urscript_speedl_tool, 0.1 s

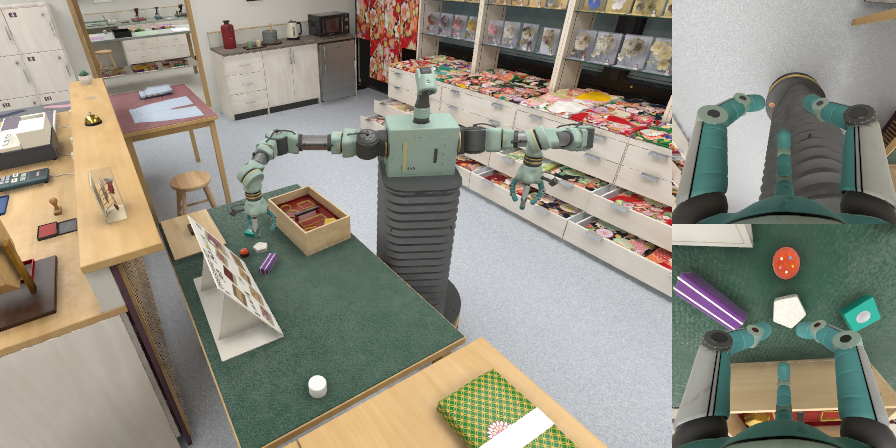R -334 883 1322, 0 100 0, 2 0 100, 50, tips 0 -25 146, 21 12 146, -43 25 146. L 646 771 1289, 1 100 0, -46 0 -89, 50, tips 0 33 146, 28 -17 147, -29 -16 146. Base. Camera 972, -2 55 84, 100 4 0

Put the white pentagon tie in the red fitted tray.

speedl(in_tool([0.000, 0.000, 0.000, 0.00, 0.00, 0.00]), a=5) # right
rq_move(158) # right
set_thumb([0.000, -0.042, 0.005]) # right
set_index([0.037, 0.025, 0.006]) # right
set_middle([0.034, -0.024, 0.000]) # right
speedl(in_tool([0.000, 0.000, 0.000, 0.00, 0.00, 0.00]), a=5) # left
rq_move(165) # left
set_thumb([0.000, 0.000, 0.000]) # left
set_index([0.000, 0.000, 0.000]) # left
set_middle([0.000, 0.000, 0.000]) # left
set_base([0.000, 0.000, 0.00])
